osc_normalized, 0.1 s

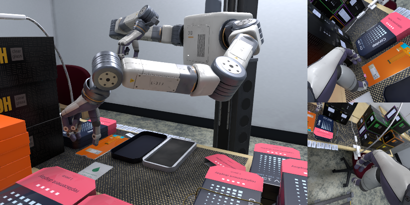R 410 -110 914, 0 0 -100, 100 0 0, 24, tips 15 27 124, 24 66 125, 6 66 125, -10 40 66, -21 39 60. L 696 262 753, 0 0 -100, -53 85 0, 57, tips 15 -12 125, 24 -83 125, 6 -84 125, -10 -40 65, -22 -39 59. Base. Camera 827 926 1026, -44 -86 -26, -89 46 -1

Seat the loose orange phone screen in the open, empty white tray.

[0.000, 0.000, 0.000, 0.000, 0.000, 0.000, 0.49, 0.000, 0.000, 0.000, 0.000, 0.000, 0.000, 0.000, 0.000, 0.000, 0.000, 0.000, 0.000, 0.000, 0.000, 0.000, 0.000, 0.000, -0.055, 0.000, 0.000, 0.000, -0.32, 0.000, 0.000, 0.000, 0.000, 0.000, 0.000, 0.000, 0.000, 0.000, 0.000, 0.000, 0.000, 0.000, 0.000, 0.000, 0.000, 0.000, 0.000]
